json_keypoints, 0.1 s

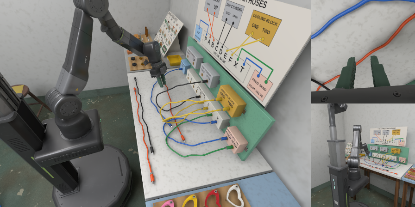R 586 115 858, 22 -25 -94, 80 60 2, 25. Base. Camera 278 -635 1439, 24 70 -68, 94 -33 0
{"arm": {"points": [560.1, 145.0, 971.8, 568.2, 101.6, 858.0, 603.9, 128.6, 859.0]}, "base": [0.0, 0.0, 0.000]}

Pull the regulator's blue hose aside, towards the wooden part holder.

{"arm": {"points": [528.1, 116.3, 976.6, 527.4, 74.7, 861.9, 566.8, 95.8, 862.7]}, "base": [-0.1, 0.0, 0.000]}
